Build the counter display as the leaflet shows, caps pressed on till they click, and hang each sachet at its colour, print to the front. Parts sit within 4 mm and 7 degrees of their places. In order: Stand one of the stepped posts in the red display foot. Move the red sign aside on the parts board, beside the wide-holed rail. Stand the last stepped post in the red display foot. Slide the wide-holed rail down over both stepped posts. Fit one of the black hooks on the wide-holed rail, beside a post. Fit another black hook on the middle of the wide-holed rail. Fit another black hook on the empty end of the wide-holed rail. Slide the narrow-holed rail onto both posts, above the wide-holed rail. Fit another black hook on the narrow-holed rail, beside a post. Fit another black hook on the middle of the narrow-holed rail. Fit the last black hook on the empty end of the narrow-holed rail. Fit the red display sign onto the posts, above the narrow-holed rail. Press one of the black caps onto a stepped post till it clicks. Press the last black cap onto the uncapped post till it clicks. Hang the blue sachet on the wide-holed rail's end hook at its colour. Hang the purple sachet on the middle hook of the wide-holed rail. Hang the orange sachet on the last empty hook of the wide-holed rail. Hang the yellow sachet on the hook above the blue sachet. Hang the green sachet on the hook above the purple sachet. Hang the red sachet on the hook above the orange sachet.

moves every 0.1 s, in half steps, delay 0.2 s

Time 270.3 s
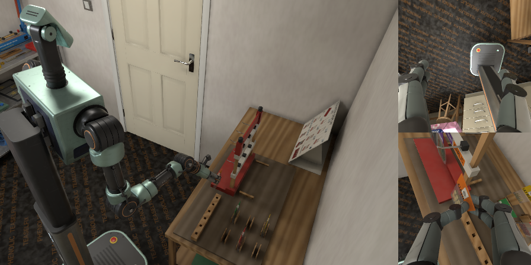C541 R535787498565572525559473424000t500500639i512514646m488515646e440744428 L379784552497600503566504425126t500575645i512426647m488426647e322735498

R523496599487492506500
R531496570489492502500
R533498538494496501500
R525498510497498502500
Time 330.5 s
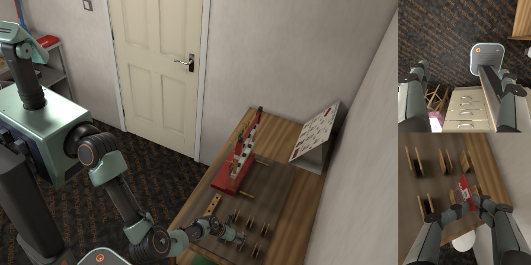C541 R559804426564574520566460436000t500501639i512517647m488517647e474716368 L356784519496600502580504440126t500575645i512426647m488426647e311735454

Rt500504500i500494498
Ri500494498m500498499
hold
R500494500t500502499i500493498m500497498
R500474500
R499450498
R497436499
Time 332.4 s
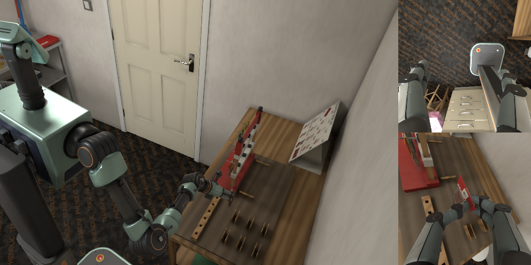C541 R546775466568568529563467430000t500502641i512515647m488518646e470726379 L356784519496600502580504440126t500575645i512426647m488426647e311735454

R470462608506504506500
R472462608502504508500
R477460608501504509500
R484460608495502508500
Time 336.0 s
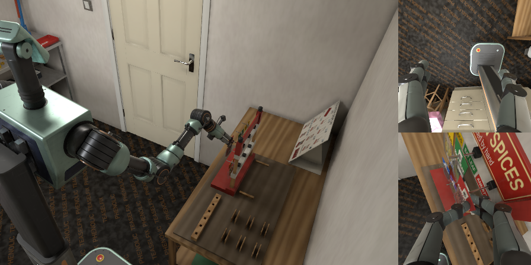C541 R548752523559579518562470428000t500502641i512515647m488518646e469727450 L355784519496600502580504440126t500575645i512426647m488426647e311735454

hold
hold
R502500492498494497500
R508502483496490493500
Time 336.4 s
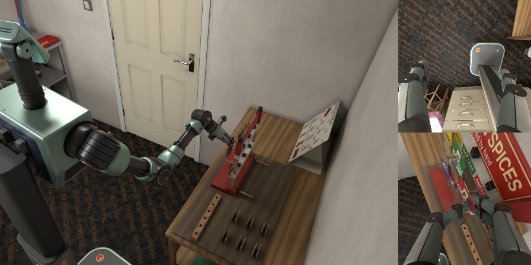C541 R549752523559579518562470428000t500502641i512515647m488518646e469727450 L356784519496600502580504440126t500575645i512426647m488426647e311735454

R515502479496488493500
R520502483498490492500
R517502490
R510504496499498498500
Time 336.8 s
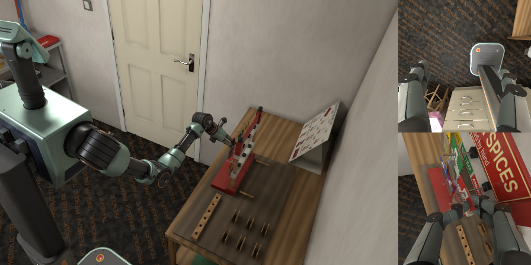C541 R551753520560577520566466433000t500502641i512515647m488518646e470728447 L355784519496600502580504440126t500575645i512426647m488426647e311735454

R504500500
hold
hold
hold
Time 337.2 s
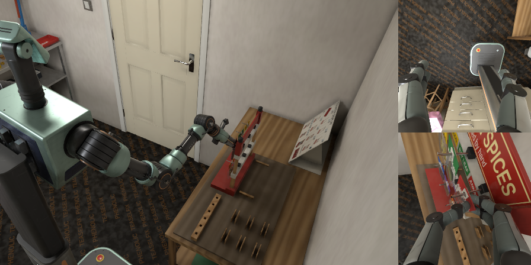C541 R553754519561576521566465434000t500502641i512515647m488518646e471728445 L356784519496600502580504440126t500575645i512426647m488426647e311735454

hold
Rt500490505i500504500m500505500
Rt500489505i500503499m500504499
Rt500489505i500503499
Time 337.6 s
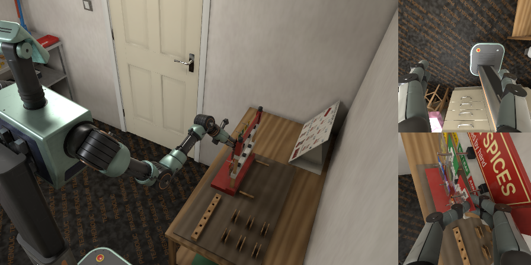C541 R553754519561576521566465434000t500502641i512515647m488518646e471728445 L356784519496600502580504440126t500575645i512426647m488426647e311735454

Ri500505500m500503500
Rt500500499i500503501m500501501
Rt500502499
Rt500503498m500499501
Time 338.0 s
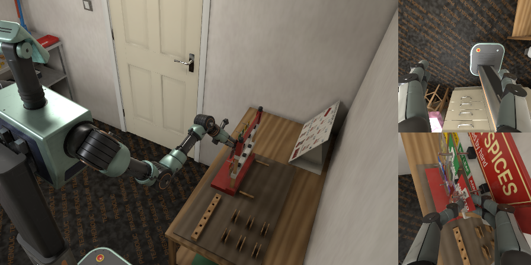C541 R553754519561576521566465434012t500491646i512519646m488521646e471728445 L355784519496600502580504440126t500575645i512426647m488426647e311735454

Rt500502499m500498501
Rm500498501
Rm500499500
Rm500500499
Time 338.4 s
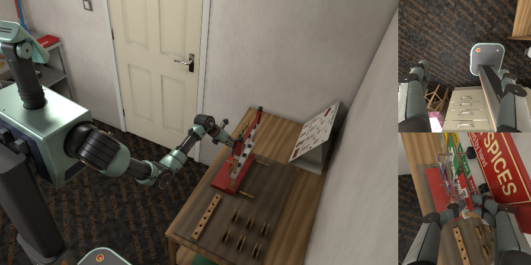C541 R553754519561576521566465434010t500493644i512521647m488521647e471728445 L355784519496600502580504440126t500575645i512426647m488426647e311735454

Rm500501499
hold
hold
hold
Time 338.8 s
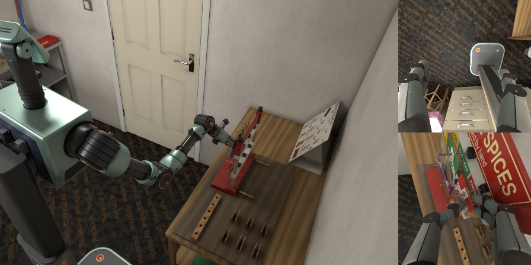C541 R553754519561576521566465434010t500494644i512521647m488520646e471728445 L356784519496600502580504440126t500575645i512426647m488426647e311735454

hold
hold
hold
hold
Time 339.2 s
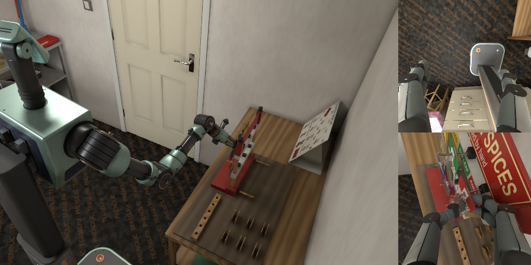C541 R553754519561576521566465434010t500494644i512521647m488520646e471728445 L356784519496600502580504440126t500575645i512426647m488426647e311735454

hold
hold
hold
hold
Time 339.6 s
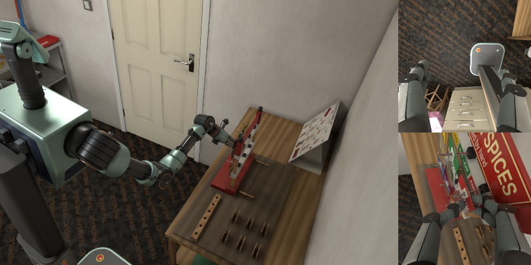C541 R553754519561576521566465434010t500494644i512521647m488520646e471728445 L356784519496600502580504440126t500575645i512426647m488426647e311735454

hold
hold
hold
hold
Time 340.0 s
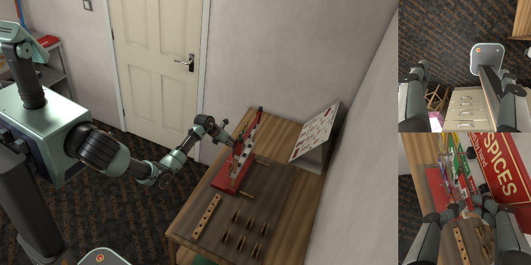C541 R553754519561576521566465434010t500494644i512521647m488520646e471728445 L356784519496600502580504440126t500575645i512426647m488426647e311735454

hold
hold
hold
hold
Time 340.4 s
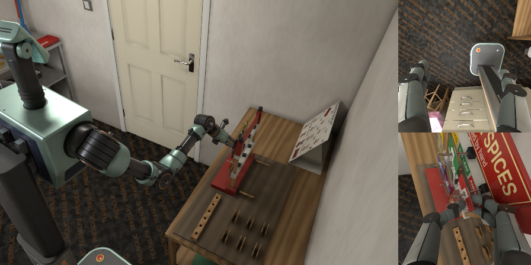C541 R553754519561576521566465434010t500494644i512521647m488520646e471728445 L356784519496600502580504440126t500575645i512426647m488426647e311735454

hold
hold
hold
hold
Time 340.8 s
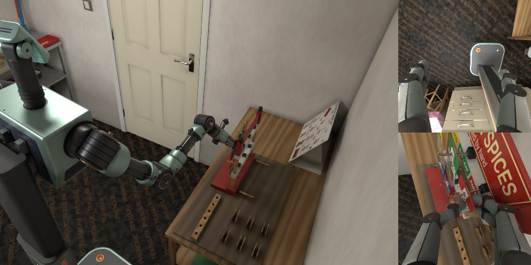C541 R553754519561576521566465434010t500494644i512521647m488520646e471728445 L356784519496600502580504440126t500575645i512426647m488426647e311735454

hold
R492476486
R484458474
R471454468
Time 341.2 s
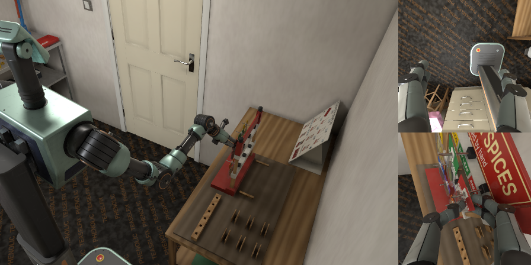C541 R553754519561576521566465434010t500494644i512521647m488521646e471728445 L356784519496600502580504440126t500575645i512426647m488426647e311735454

R453468465497500499500
R431492456495504499500t500499500
R414518447492508498500t500497501
R407532440491510501500
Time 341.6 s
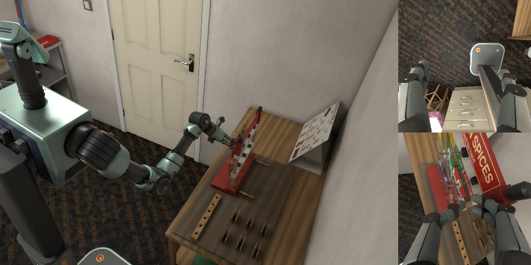C541 R546746513562576520566464434010t500494644i512521647m488521646e469731441 L356784519496600502580504440126t500575645i512426647m488426647e311735454

R413532438490510504500t500497501
R431526448491508505500i500501500
R449520463491506505500
R474510481t500499500
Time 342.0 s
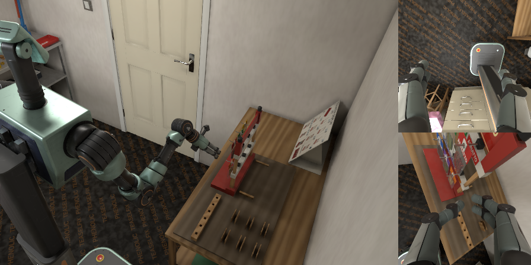C541 R528752501562578512562460432013t500491645i512521647m488521646e454739434 L355784519496600502580504440126t500575645i512426647m488426647e311735454

hold
hold
hold
hold
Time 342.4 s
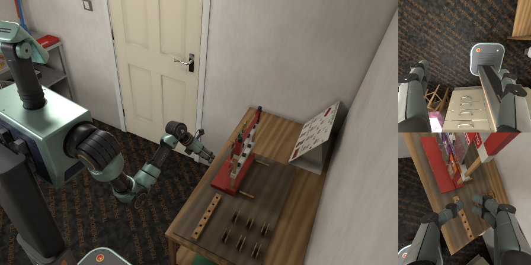C541 R523754497561579508562460432014t500490645i512521647m488521646e448741432 L355784519496600502580504440126t500575645i512426647m488426647e311735454

hold
hold
hold
hold
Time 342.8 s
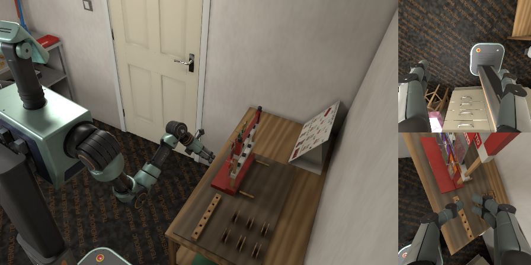C541 R524754497561579508562460432014t500490645i512521647m488521646e448741432 L355784519496600502580504440126t500575645i512426647m488426647e311735454

Rt500485500i500503499m500503500
Rt500477500i500511499m500512500
Rt500473500i500516500m500517500
Rt500482500
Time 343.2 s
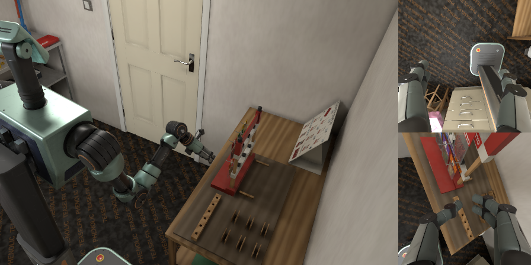C541 R524754497561579508562460432021t500484645i512522646m488522646e448741432 L355784519496600502580504440126t500575645i512426647m488426647e311735454

hold
hold
hold
Ri500501500
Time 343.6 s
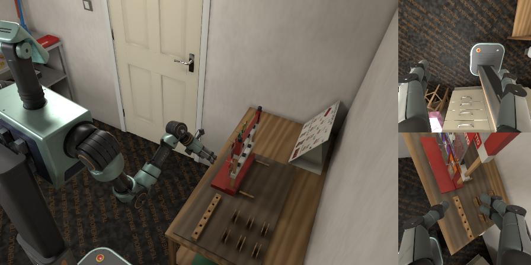C541 R524754497561579508562460432058t500462646i512537647m488537646e448741432 L355784519496600502580504440126t500575645i512426647m488426647e311735454

hold
hold
hold
B502501500
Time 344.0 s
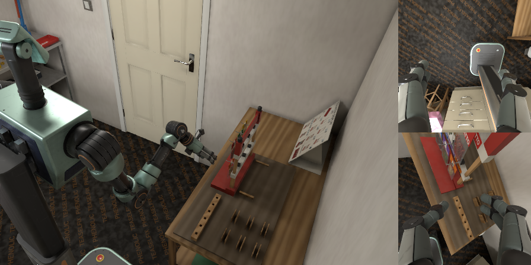C541 R524754497561579508562460432059t500461646i512538647m488538646e448741432 L355784519496600502580504440126t500575645i512426647m488426647e311735454

B510506500
B521513500
B533520500
B542525501
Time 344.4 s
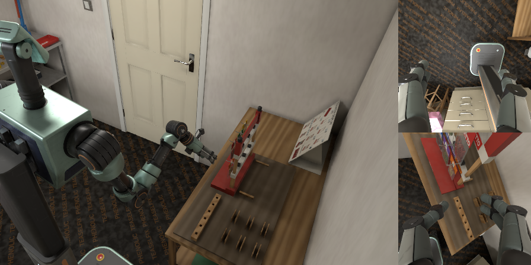C541 R524754499561579509562460432059t500461646i512538647m488538646e448741434 L356783521496600503580505440126t500575645i512426647m488426647e311735456

B550530501
B554533501
B557535501
B556534501
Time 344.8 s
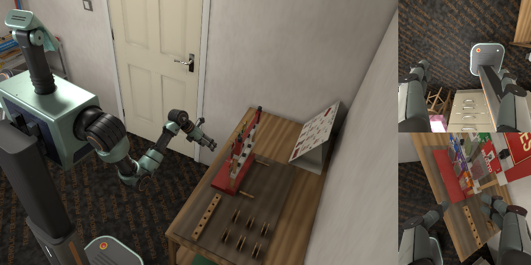C541 R525754521561579508562460432059t500461646i512538647m488538646e449741453 L356784543496600502580504440126t500575645i512426647m488426647e312736475

B554533500
B548529500
B543526501
B533520501
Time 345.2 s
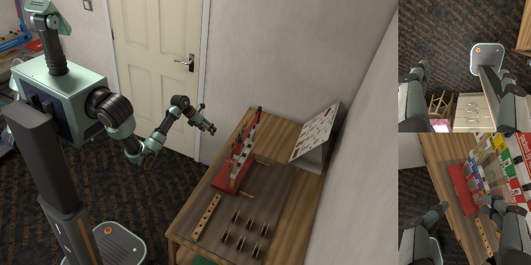C541 R526754549561579508562459433059t500461646i512538647m488538646e450741480 L357784570496600502580504441126t500575645i512426647m488426647e313735502

B523514500
B511507500
hold
hold
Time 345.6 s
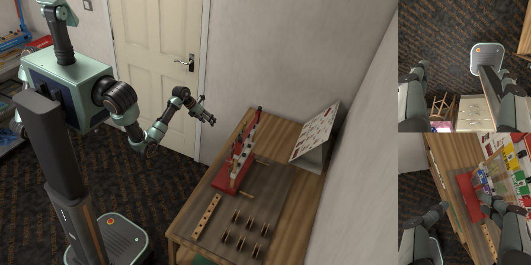C541 R526754565561579508562459433059t500461646i512538647m488538646e451741497 L358784586496600502580504441126t500575645i512426647m488426647e313735518

hold
hold
hold
hold
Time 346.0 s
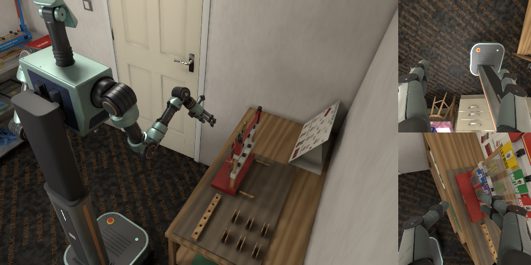C541 R526754562561579509562460433059t500461646i512538647m488538646e451741498 L358783584496600503580504441126t500575645i512426647m488426647e313735519

hold
hold
hold
hold
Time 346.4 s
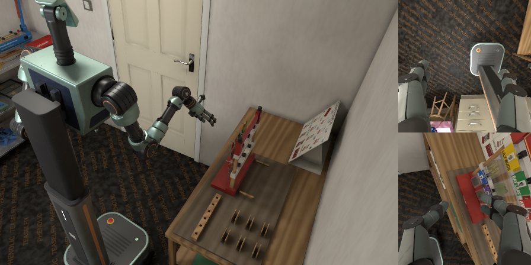C541 R526754564561579508562459433059t500461646i512538647m488538646e451741498 L358784585496600502580504441126t500575645i512426647m488426647e314736520

R513504506492500498500t500494500i500506500m500506500
R529510513484500496500t500489500i500511500m500511500
R543516521475502494500t500490500i500510500
R550520521467502492500m500506500
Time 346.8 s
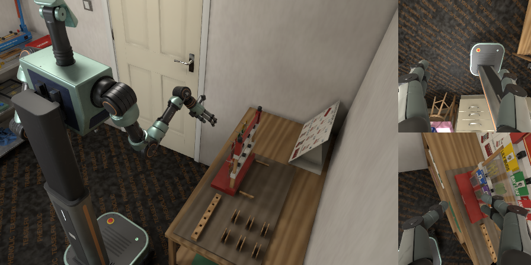C541 R528755564561579505562457434064t500459646i512540647m488540646e451740499 L358784585496600502580504441126t500575645i512426647m488426647e314735520

R551518523464502491500
R551516518464502491500
R550512516466502490500
R546510514466500490500
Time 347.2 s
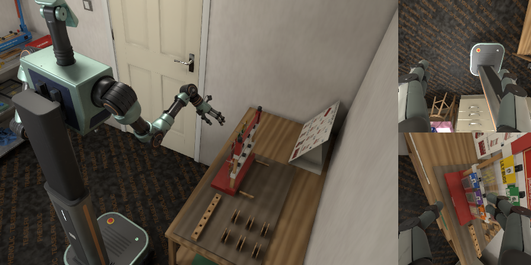C541 R539759569565575487558439445080t500451646i512548647m488548646e457736510 L358784585496600502580504441126t500575645i512426647m488426647e314735520

R543508509465498493500
R541508505468498494500
R538504498476498496500
R533502492485498498500
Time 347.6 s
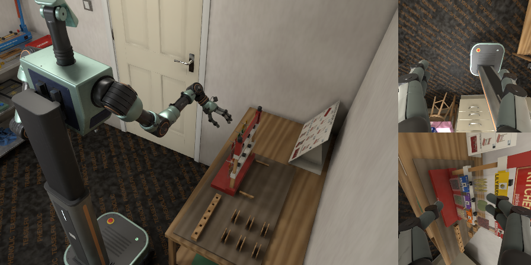C541 R549761571569565469554424463080t500451646i512548647m488548646e463727522 L358784585496600502580504441126t500575645i512426647m488426647e313735520

R523500488493498500500
R514498489
R506498491
R504498495500500500500
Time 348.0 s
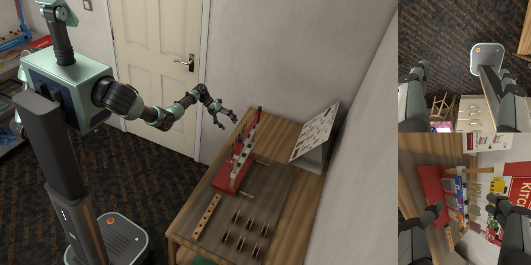C541 R555762570571560463553420471080t500451646i512548647m488548646e468722526 L358784585496600502580504441126t500575645i512426647m488426647e313735519

hold
hold
hold
hold
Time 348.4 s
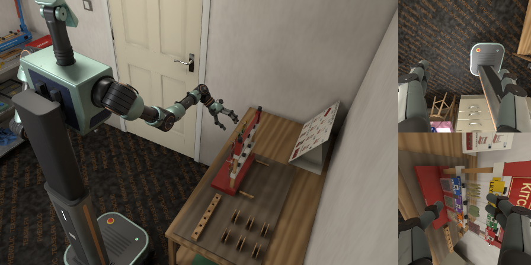C541 R556762569571560463553420471080t500451646i512548647m488548646e469722525 L358784585496600502580504441126t500575645i512426647m488426647e313735520

R516498488
R534496479
R543496474500502500500
R535498481
R522498486
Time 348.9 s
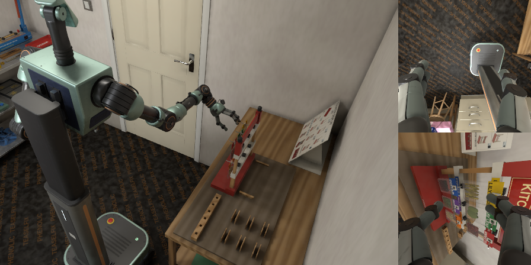C541 R559762567570560463553420471080t500451646i512548647m488548646e472721525 L358784585496600502580504441126t500575645i512426647m488426647e313735520

R509498492
R502496496
R502496496
hold
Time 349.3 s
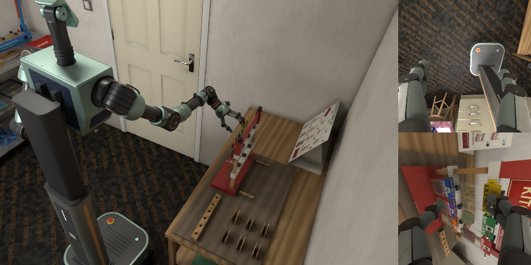C541 R565762565570561462553420471080t500451646i512548647m488548646e475719524 L358784585496600502580504441126t500575645i512426647m488426647e313735520

R504498495
R504498495
R504498495
R499498498
